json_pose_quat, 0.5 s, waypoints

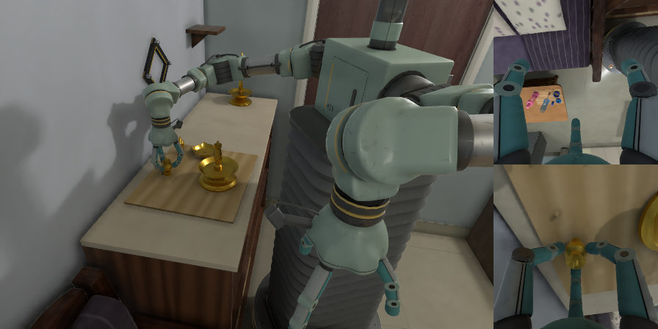R 564 -263 50, -1 0 -100, -33 95 0, 36, tips 0 -27 145, 22 13 144, -22 13 145. L 358 446 253, 0 0 -100, 0 -100 0, 142, tips 0 82 147, 71 -41 147, -71 -41 147. Base. Camera 557 666 624, -25 -81 -53, -96 27 5
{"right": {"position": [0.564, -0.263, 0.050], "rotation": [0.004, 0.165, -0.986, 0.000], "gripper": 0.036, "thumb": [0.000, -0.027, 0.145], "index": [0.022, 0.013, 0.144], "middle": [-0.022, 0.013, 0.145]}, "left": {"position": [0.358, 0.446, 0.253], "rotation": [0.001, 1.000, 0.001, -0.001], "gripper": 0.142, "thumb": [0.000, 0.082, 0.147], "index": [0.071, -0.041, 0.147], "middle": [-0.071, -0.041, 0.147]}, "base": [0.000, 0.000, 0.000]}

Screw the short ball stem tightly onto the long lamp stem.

{"right": {"position": [0.564, -0.262, 0.045], "rotation": [0.003, 0.160, -0.987, 0.002], "gripper": 0.031, "thumb": [0.000, -0.022, 0.147], "index": [0.017, 0.010, 0.147], "middle": [-0.022, 0.012, 0.147]}, "left": {"position": [0.357, 0.446, 0.253], "rotation": [0.000, 1.000, 0.001, 0.000]}}
